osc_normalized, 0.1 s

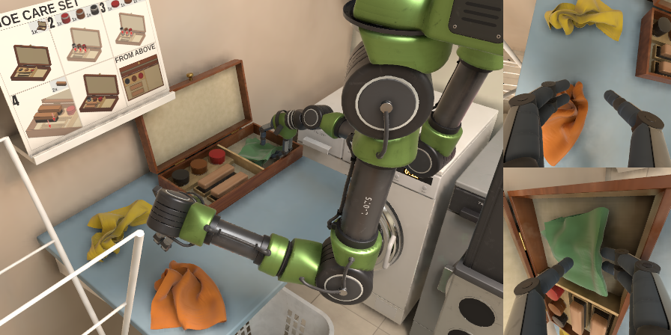R 650 -230 935, 45 5 -89, -89 -9 -45, 40, tips 0 -29 145, 12 28 147, -12 29 147. L 510 296 1021, 49 -9 -87, 6 -99 13, 50, tips 0 34 146, 12 -33 146, -12 -33 147. Base. Camera -179 808 1815, 53 -61 -59, -75 -66 -1

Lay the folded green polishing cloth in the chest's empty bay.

[-0.001, 0.000, 0.004, 0.000, 0.000, 0.000, 0.31, 0.000, 0.000, 0.000, 0.000, 0.000, 0.000, 0.000, 0.000, 0.000, 0.000, 0.000, 0.000, 0.000, 0.000, 0.000, 0.21, 0.000, 0.000, 0.000, 0.000, 0.000, 0.000, 0.000, 0.000, 0.000, 0.000, 0.000, 0.000]
